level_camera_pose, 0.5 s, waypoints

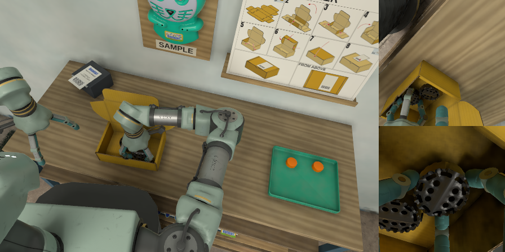R -147 863 437, 0 100 0, -17 0 -98, 54, tips 0 -35 146, 31 17 146, -30 17 146. L -404 709 406, 0 100 0, -87 0 50, 142, tips 0 82 147, 70 -41 147, -71 -41 147. Base. Camera 884, 3 84 54, 100 -4 0
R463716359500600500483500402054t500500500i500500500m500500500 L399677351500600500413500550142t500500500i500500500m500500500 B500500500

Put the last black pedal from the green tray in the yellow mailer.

R463714359500600500483500402062t500497500i503501500m497502500 Lt500500499
